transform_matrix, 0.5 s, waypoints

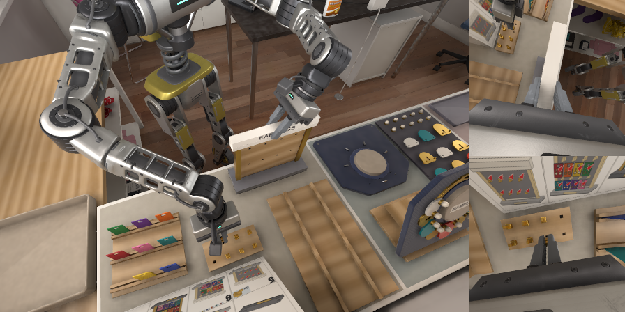R 548 -369 877, 21 -11 -97, -45 -89 0, 5. L 500 -98 1048, -24 -44 -86, -87 48 0, 26. Base. Camera 677 -439 1491, -38 40 -83, 76 65 -3
right matrix: 0.867 -0.452 0.209 0.548 -0.439 -0.892 -0.109 -0.369 0.236 0.003 -0.972 0.877; gripper: 0.005
left matrix: -0.420 -0.875 -0.242 0.500 -0.754 0.485 -0.444 -0.098 0.506 -0.004 -0.862 1.048; gripper: 0.026
base: 0.000 0.000 0.000

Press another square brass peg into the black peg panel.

right matrix: 0.874 -0.048 0.484 0.468 0.021 -0.990 -0.137 -0.337 0.485 0.130 -0.865 0.896; gripper: 0.000
left matrix: -0.420 -0.876 -0.239 0.500 -0.758 0.483 -0.439 -0.097 0.500 -0.003 -0.866 1.044; gripper: 0.000
